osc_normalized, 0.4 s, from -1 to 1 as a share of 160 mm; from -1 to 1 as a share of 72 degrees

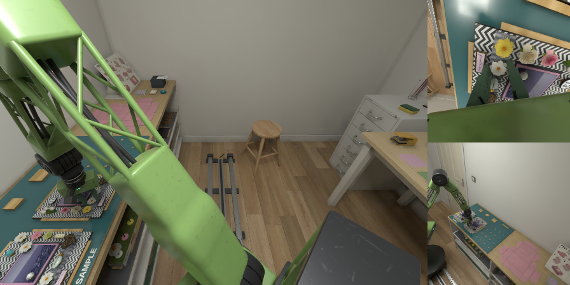R 632 145 33, 0 0 -100, 32 95 0, 31. Base. Camera -3 131 670, 52 -58 -63, -74 -67 0

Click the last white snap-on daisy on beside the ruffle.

[0.002, -0.003, 0.000, 0.000, 0.000, 0.000, 0.11, 0.000, 0.000, 0.000]
